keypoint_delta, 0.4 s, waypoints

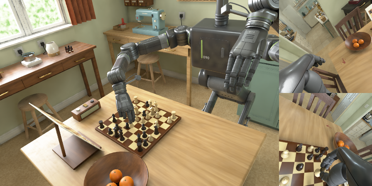R -119 641 794, 0 100 0, 30 0 -95, 10, tips 15 34 124, 24 57 125, 7 60 125, -9 41 58, -21 41 52. L 253 316 541, 0 100 0, 67 0 75, 96, tips 15 12 123, 21 -106 124, 4 -106 125, -13 -107 122, -28 -104 102. Base. Camera 1496, -6 53 85, 99 12 0

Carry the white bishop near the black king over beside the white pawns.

R573502537503499491495499508t501511497i499494498m500495498r499501499l500501499 L500499501 B500500500
